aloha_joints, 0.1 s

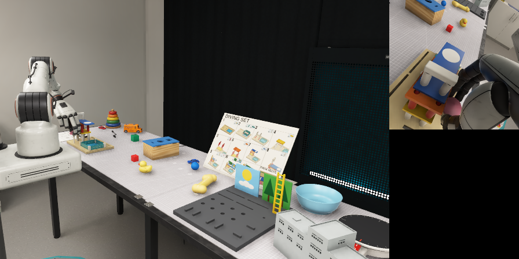R joints -66 63 53 -62 119 122, 414 527 89, 15 0 -99, 0 -100 0, 35, tips 21 38 176, 34 93 178, 9 96 178, -15 61 80, -31 60 72. Torso joints 518. Base. Camera -312 -1273 587, 67 70 -25, 73 -68 3
[-1.152, 1.091, 0.916, -1.075, 2.085, 2.127, 0.26, 0.021, 0.038, 0.176, 0.034, 0.093, 0.178, 0.009, 0.096, 0.178, -0.015, 0.061, 0.080, -0.031, 0.060, 0.072, 0.518, 0.000, 0.000, 0.000]

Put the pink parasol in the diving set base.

[-1.151, 1.097, 0.915, -1.070, 2.077, 2.134, 0.15, 0.022, 0.048, 0.174, 0.033, 0.086, 0.176, 0.009, 0.092, 0.176, -0.015, 0.061, 0.079, -0.031, 0.060, 0.072, 0.518, 0.000, 0.000, 0.000]
